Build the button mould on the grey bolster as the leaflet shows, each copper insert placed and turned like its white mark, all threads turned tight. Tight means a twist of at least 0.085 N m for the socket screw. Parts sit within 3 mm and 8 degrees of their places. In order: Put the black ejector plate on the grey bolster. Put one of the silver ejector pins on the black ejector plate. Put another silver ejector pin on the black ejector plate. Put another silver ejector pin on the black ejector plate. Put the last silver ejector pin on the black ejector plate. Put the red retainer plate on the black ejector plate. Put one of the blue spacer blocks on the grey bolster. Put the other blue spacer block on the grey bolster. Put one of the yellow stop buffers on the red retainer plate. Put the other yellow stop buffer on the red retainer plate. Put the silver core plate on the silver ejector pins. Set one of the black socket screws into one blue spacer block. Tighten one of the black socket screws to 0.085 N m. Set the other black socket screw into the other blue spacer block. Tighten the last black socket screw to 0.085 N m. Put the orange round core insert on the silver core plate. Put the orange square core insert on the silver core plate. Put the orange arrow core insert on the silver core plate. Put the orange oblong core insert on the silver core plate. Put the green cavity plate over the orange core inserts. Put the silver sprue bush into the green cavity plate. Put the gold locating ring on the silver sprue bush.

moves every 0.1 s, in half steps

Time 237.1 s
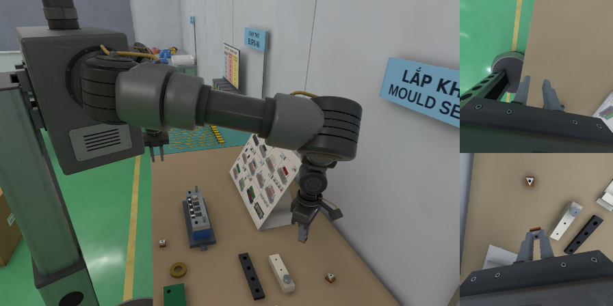C528 R551652408501600501444501417014e540546361 L417647514500600500596500527026e397547563

R418450541499476502500
R398476552499470502500
R385492559500466500500
R379500560500464500500e500510574
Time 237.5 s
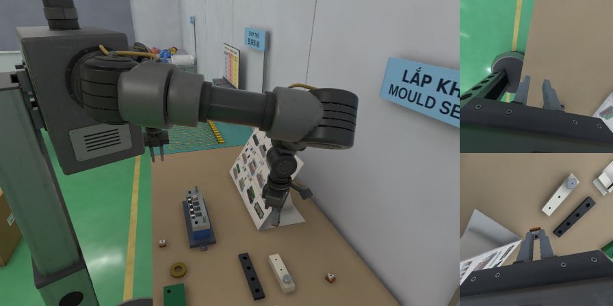C528 R529648419501600500464501407014e541544368 L417647514500600500596500527026e397547563

R380500559499466502500e496512586
R380498559499466502500e490516599
R379500560500464500500e483518609
R382500560500464500500
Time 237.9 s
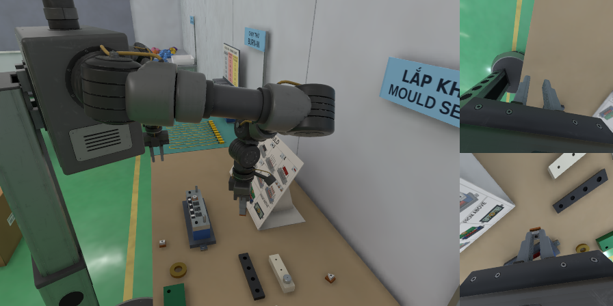C528 R504647431501600500489500401014e539547388 L417647514500600500596500527026e397547563

R382500560500466500500
R380500559499466502500
R384500557500466500500
R392500553502468501500e436514612
